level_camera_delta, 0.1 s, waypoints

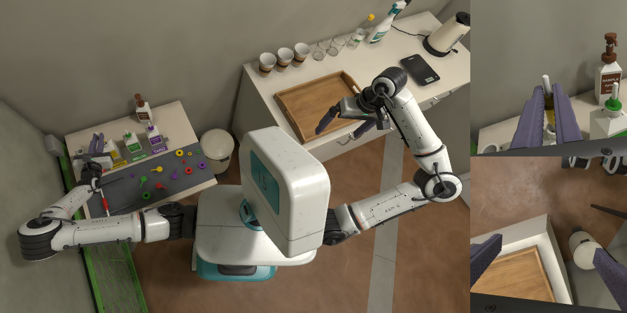R 438 709 410, 0 100 0, -100 0 2, 128. L -464 999 487, -18 32 93, 98 2 18, 13. Base. Camera 1231, 11 91 39, 99 -12 0

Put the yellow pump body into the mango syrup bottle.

R500500500 L499534499497499496496 B500500500
